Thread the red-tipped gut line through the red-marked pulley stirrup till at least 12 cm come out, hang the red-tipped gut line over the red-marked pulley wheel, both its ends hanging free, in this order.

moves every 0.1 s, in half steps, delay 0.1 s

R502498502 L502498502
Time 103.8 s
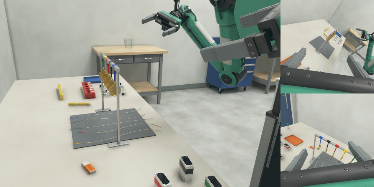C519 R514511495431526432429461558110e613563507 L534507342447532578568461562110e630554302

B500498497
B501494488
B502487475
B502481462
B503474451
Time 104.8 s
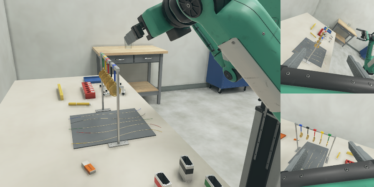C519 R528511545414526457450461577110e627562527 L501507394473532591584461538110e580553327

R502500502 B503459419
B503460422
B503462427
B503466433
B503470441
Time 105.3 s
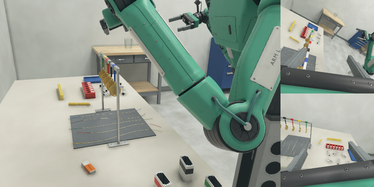C519 R554511585405526481472461588110e643563541 L486507447499532595591461514110e545553360

B503476452
B502482464
B501488476
hold
hold
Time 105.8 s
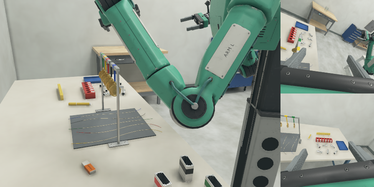C519 R568511600404526493483461591110e651563545 L484507470510532594592461503110e532553377

hold
hold
hold
hold
hold
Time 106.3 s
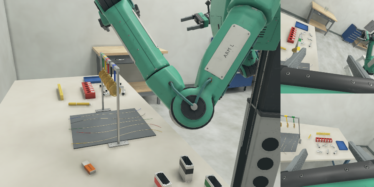C519 R567511599404526493483461590110e651563545 L484507469510532594592461504110e533553377

hold
hold
hold
hold
R485518514512496489500 L498508500492500493500
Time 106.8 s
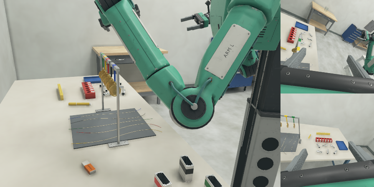C519 R567511599404526492483461590110e651563545 L484507469510532594592461504110e533553377

R463536528525490476494 L494520501486498485500
R441554541537484465500 L488530503478498476500
R430564544544480460490 L486534503473498471497
R421564540548476457500 L484532499471496471500
R419558530547472455496 L485530495471494471500
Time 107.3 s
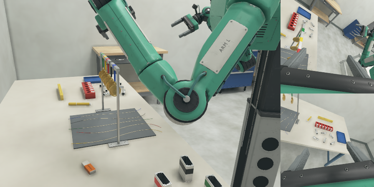C519 R554523607415551492460445574100e652559563 L481514470515545588584447512107e528549375

R415554514546468457500 L486526491469492472500
R412550501542464458496 L488522490469492472500
R409546485541460460500 L485518489469490472500
R408542471537458463497 L483516487470488474497e465470508
R412540452534456466500 L482512483470486474500e467470509
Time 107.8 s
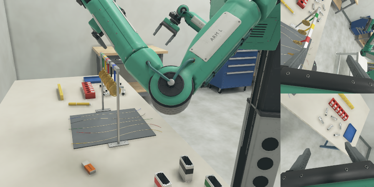C519 R528538608445583494419448528089e639538606 L476521468523564573564433538105e517540375

R417536440528456469496 L484508483470486476500e467460497
R433530439524462476500 L486504485473488481500e469458490
R448524442517468482500 L489502486478488484500e473458488
R459522443513472485497e406456537 L491500488481488486500e474456485
R460524437511472485500e399508508 L489498486480486484497e475456487
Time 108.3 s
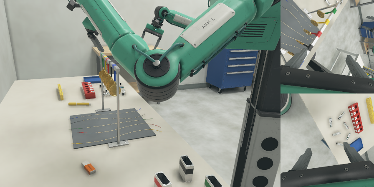C519 R511547594466594497406466491082e614517628 L472522465528575560547435560104e510529372

R460526427509470486500e392546483 L484500485478484484500e473454489
R457530417509468486500e388562467 L482500485478484482500e474450491
R457534407509466486500e386564455 L479498486476480483500e474444493
R461540396509464486495e388562445 L478498484473476481500e472444496
R468540390507464486500e393540452 L478500484473474481500e476452501
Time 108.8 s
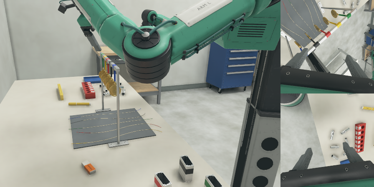C519 R499557573480598498410481462077e586531620 L467523462532582548525444579101e503516370

R476542391508466488497e402524454 L477502487475474481497e477458505
R483544393506468489500e412518454 L476504491476472483500e479454505
R491548391504468491500e420516454 L474506493478470484500e480454504
R495548393504468491500e429520448 L474512495480468484500e484470510
R501550391505468493496e433520445 L475518497480466484497
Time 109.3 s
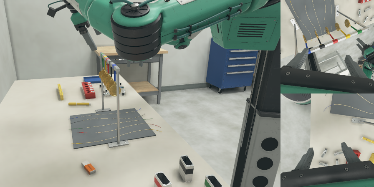C519 R495568547490599499422492438074e568535611 L460524459534586539498459591098e499507370

R509552390503470493500e438514448 L478524501482466483500
R516554394501472494500 L480532504484464485500
R520554395501472494500 L483538508484464485500
R527554398501470496495 L490546508484464485500
R533556399501470496500 L494554510486464485500
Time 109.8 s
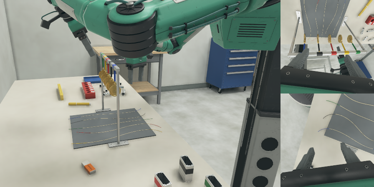C519 R498584517497600500443498418065e551543593 L454534461535587536461479589095e497507374

R538558404501472496500e483536432 L500560508487464486496
R543558405500472498500e489536433 L506562511487466486500
R549558407500472498496e492532436 L512560510487470488500
R555560412500472498500e497530439 L516558509490474490500
R554558421500474498500e500528443 L516550509492478492500
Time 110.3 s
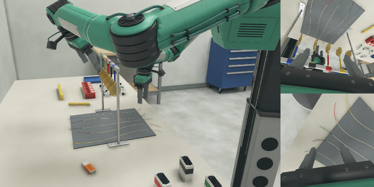C519 R509599492500600500465500406061e548551576 L455550463535587536435494576091e499513375

R547548434500478500500e502524452 L516540507492480493500
R535534454500484500500 L511526506495486495500
R519516475498492500500 L507514505
hold
hold
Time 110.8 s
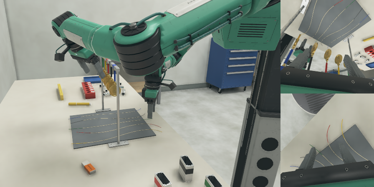C519 R516607482500600500477500403061e549555568 L457557464534587536427500569091e501516375

hold
hold
hold
R502498502 L504494501
R504496501
L504496501
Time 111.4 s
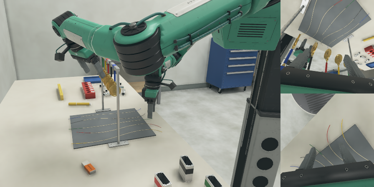C519 R516607482500600500477500403061e549555568 L457556464534587536428500569091e501516375

R502498502 L504498501
hold
R500500502500500500486
R498506500500492500500
R492518502500484500464
R486530501500474500500
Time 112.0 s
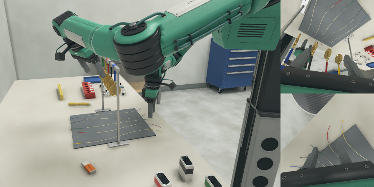C519 R516608482500600500480500402037e548555568 L457556464534587536428500569091e501516375

R482540500500468500490
R485540499500470500500
R492536500500480500500
R496526501500490500500
R500518502
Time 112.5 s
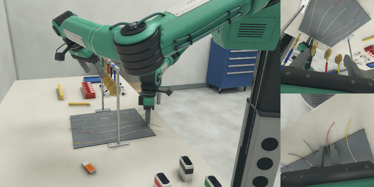C519 R512618481500600500502500400016e545553567 L457556464534587536428500569091e501516375

R502508502
hold
hold
hold
R502502502500500500484
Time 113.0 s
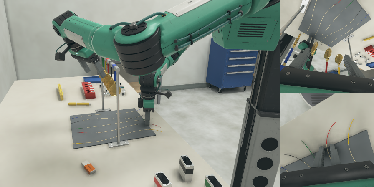C519 R512619481500600500503500400016e545553567 L457556464534587536428500569091e501516375

hold
hold
hold
R503500503
R503486503502502500500e502500500
R503466503502504498500e496498501
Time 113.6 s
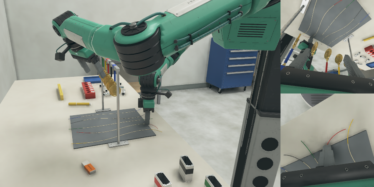C519 R512619481501600500503500400000e545553567 L457556464534587536428500569091e501516375

R500442502501508494500e490492502
R500428502500514492500
R498418502498526490500
R499414504498540490500
R495418505498550490500
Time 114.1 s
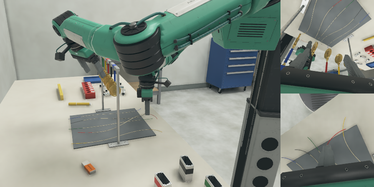C519 R511602482507600499488499401000e543551568 L457556464534587536428500569091e501516375

R493426506498556490500e485486507
R493434506496558491500e475472518
R489436506496560493500e476470522
R489440506494560493500e487482517
R489444506494560493500e488478521
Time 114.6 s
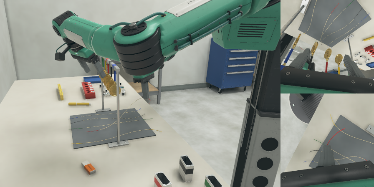C519 R509584483512599491441500419000e539546572 L457556464534587536428500569091e501516375

R489446505492560493500e492482520
R486448503493560495500e503494512
R486454503493560495500e511510506
R486456503491560498500e515512503
R484458503491560498500e517514502
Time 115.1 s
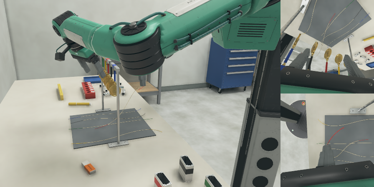C519 R505571484509597478408500461000e540546575 L457556464534587536428500569091e501516375

R484460503491560498500
R484466501492560500500
R482468502490560502500
R482470502490558502500
R480474500490558502500
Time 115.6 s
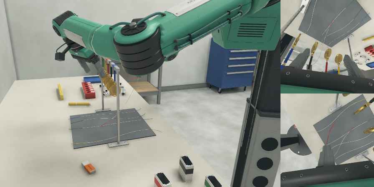C519 R500563485497595469400500509000e544548575 L457556464534587536428500569091e501516375

R478476501491560504500e502502500
R477480499493560506500e498500500
R476482501493560506500e492492502
R477486499493560506500e489492498
R475488499493560508500e484488499
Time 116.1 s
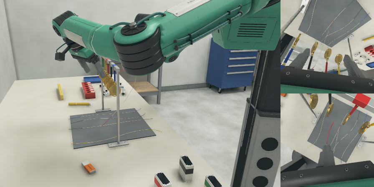C519 R493557485475592470423500563000e544549574 L457556464534587536428500569091e501516375

R475492499494558510500e472476504
R477494499496550509500e469470507
R482494502497540507500e472472504
R492496502497522503500e484484499
R498498502
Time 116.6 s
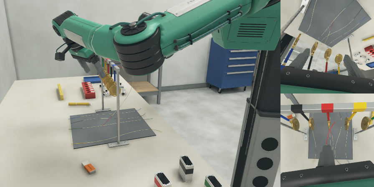C519 R487555485459589481457500590000e538543575 L457556464534587536428500569091e501516375

R502500502500500500500
hold
hold
hold
R500504502500490500500
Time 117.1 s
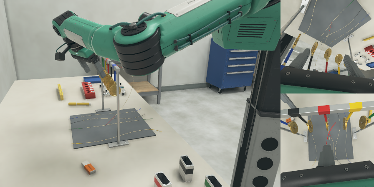C519 R487555485459589481458500591000e538543575 L457556464534587536428500569091e501516375

R499512504500480500500
R497520507500470500500
R499524506500464500500
R498524509500460500500
R498524509500460500500
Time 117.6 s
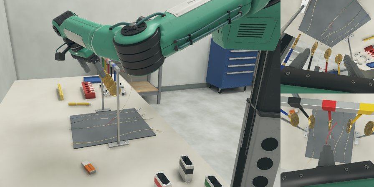C519 R486561486465589471435499576000e540541582 L457556464534587536428500569091e501516375

R497526507500460498500
R497526507498462498500
R499522506498468500500
R501516506500474500500
R503508503500484500500
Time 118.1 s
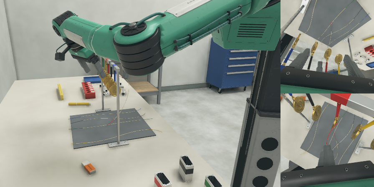C519 R485567488476589461415500553000e541538588 L457556464534587536428500569091e501516375

hold
hold
hold
R502498500507498496500
R500496500515494493500
R500496500518492490500
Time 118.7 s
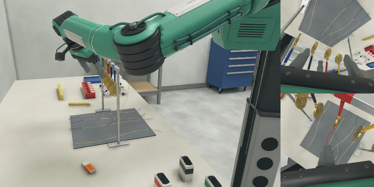C519 R485568488478590462414500550000e541537588 L458556464534587536428500569091e501516375

R502498502516494490500 L502498500
R502498502511496495500
R502496502504498499500
hold
hold
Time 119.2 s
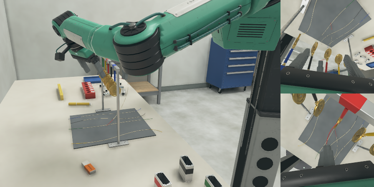C519 R485567488485595471411500546000e535534584 L457556464534587536428500569091e501516375

hold
hold
R500498498 L504502507500508500492
R498498498 L507504513498518500480
R495498497 L509506521498526502500
R493498497 L507508525498530502489
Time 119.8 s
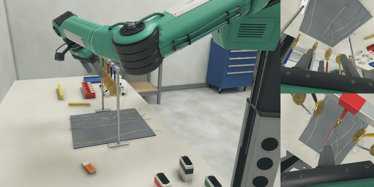C519 R484567488485595471411500546000e534534584 L458557466537587533433500575071e499516379

R493498497 L510510527498534502500
R491498498500502500500 L509510525498534502488
R490496494500506500500 L509510525498534502500
R490494492502514500500 L509510525498534502488
R492492490502522500500 L507510525498536502500
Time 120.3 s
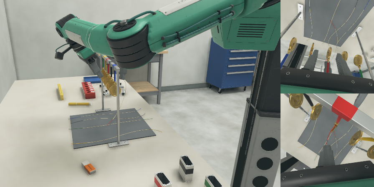C519 R482567487485595472412500548000e533534582 L460560471543588521456500590048e495515388

R491492488502526500500 L507508523498534502492
R491492486502528500500 L511508522500528502500
R489492488502528500500 L516510517500520500500
R492494490502524500500 L517508511500510500500
R494494491502518500500 L513506505
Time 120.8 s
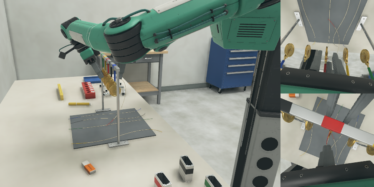C519 R478566484480595477425500566000e530535576 L462563477547588509481500598028e493514398

R497496497502510500500 L508502500
L506500501500500500497
L504498501500500500497
R504498499500500500500
L502498500
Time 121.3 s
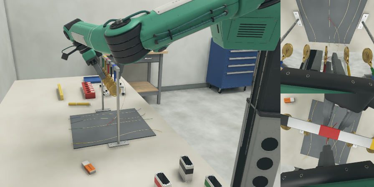C519 R477565483479596480431500572000e529535574 L463564478547588508483500599025e493515398

hold
hold
hold
L502498502500500502475
hold
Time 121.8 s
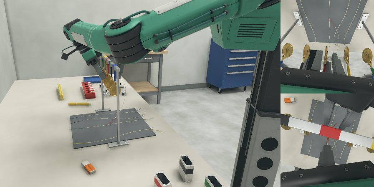C519 R477565483479596480431500572000e529535574 L463564478546588508483500599019e493515398

hold
hold
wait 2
R502498502500500500526
hold
hold
